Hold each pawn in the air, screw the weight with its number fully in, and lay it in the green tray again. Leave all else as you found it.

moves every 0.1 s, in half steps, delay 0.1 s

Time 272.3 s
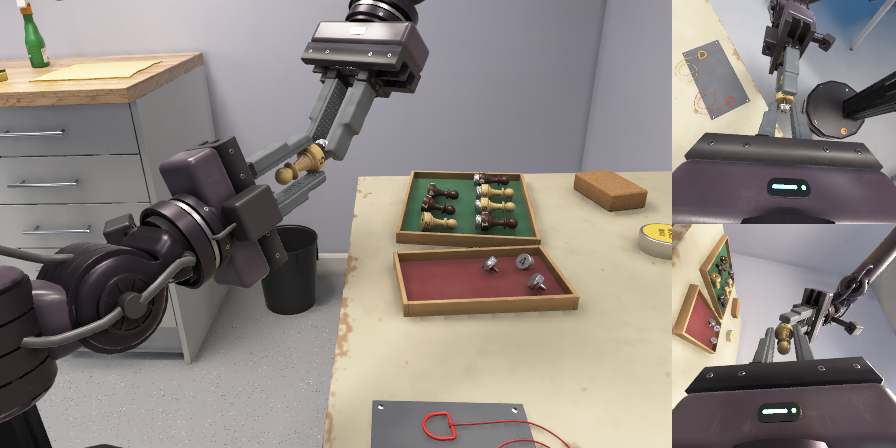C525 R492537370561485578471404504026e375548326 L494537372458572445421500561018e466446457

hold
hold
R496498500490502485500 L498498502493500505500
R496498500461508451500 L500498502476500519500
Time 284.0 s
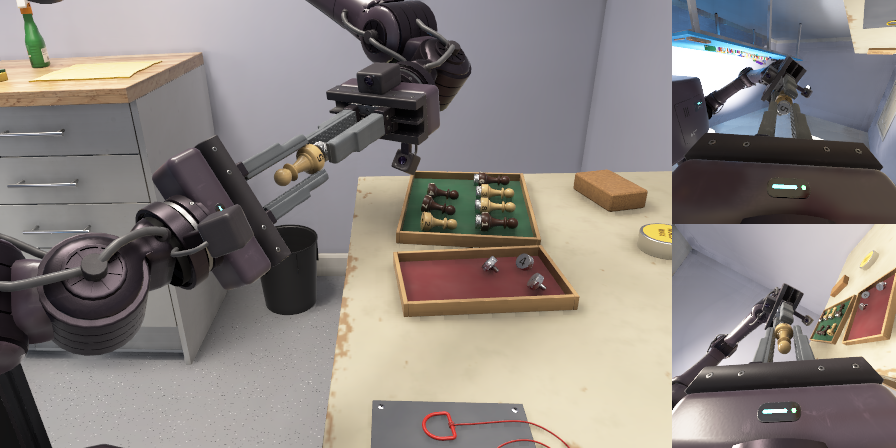C525 R492537369564485575540590484026e371534298 L494536371439514422577489437019e471488473

R495496505570482587500 L498498500432514408500
R495496505570482589500 L498498500430514409500
R493496505570480589500 L498498500430516409500
R495496505570480587500 L498498500432516409500
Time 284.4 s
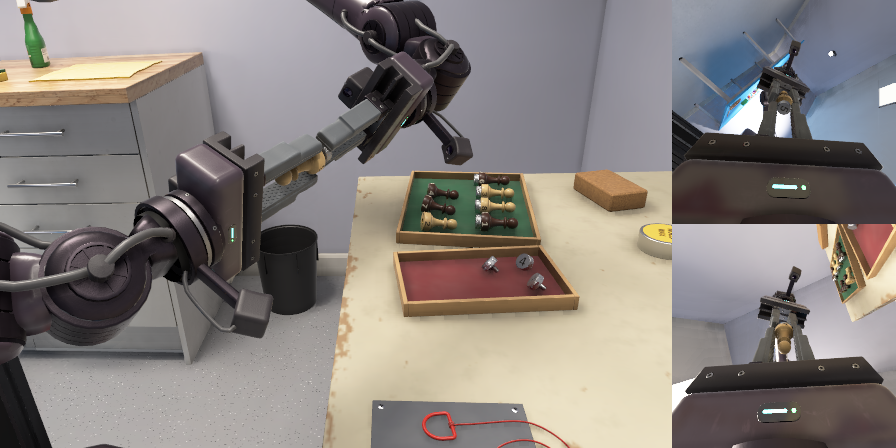C525 R492537369564488576473589537026e370539303 L493536371439515422535417457019e471487473

R495496505570480589500 L498498500430514407500
R495498505570480589500 L498496502430516407500
R493498507570480589500 L498496502432516409500
R495498505570480589500 L498496502432516409500e500508500
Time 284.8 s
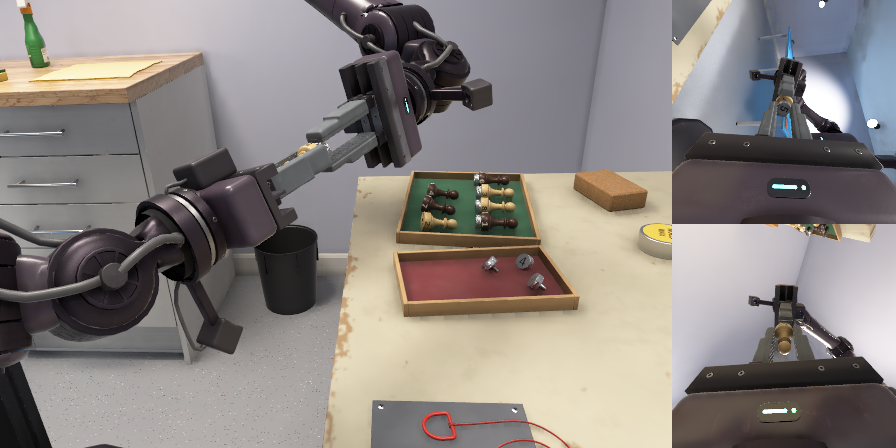C525 R492537369562488578426523563026e372543310 L494536371439515422467406507019e471487472

R495498505568478589500 L498496500430516409500
R496498504568480589500 L498494500430516407500
R495502505570480589500 L496498502432516409500
R495500505570480589500 L496496502430516409500
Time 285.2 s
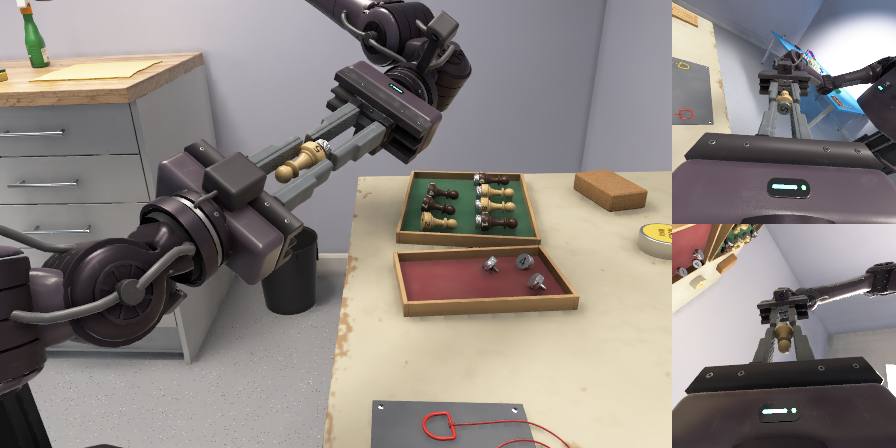C525 R492536369559487580431441541026e375545318 L494536371439515422423463552019e471487473

R496500504558484575500 L496496502440514425500
R498500504530492540500 L496496502469508458500
R498500504509498511500
hold
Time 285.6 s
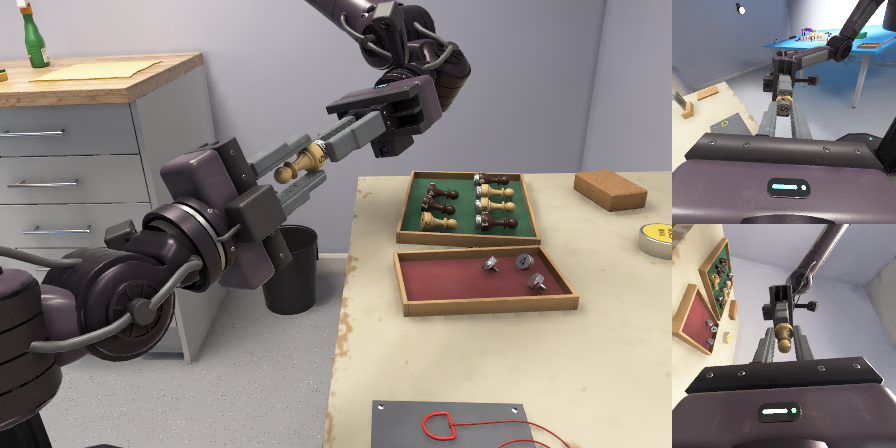C525 R492537369558484580469405503026e377546324 L494537371439515422427528562019e471487472

hold
L496494502500498500512
hold
hold
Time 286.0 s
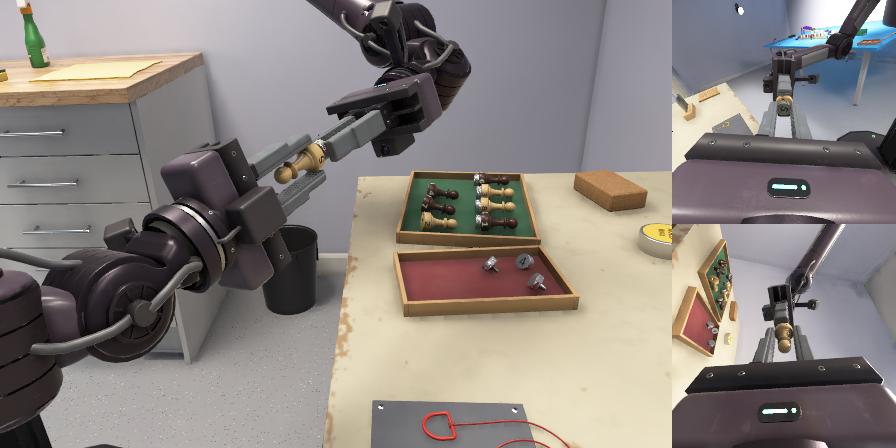C525 R492536369558483580470405502026e377546324 L494537371440515422427528562019e471486472

hold
hold
hold
R498496500488502484500 L494498501512498516500
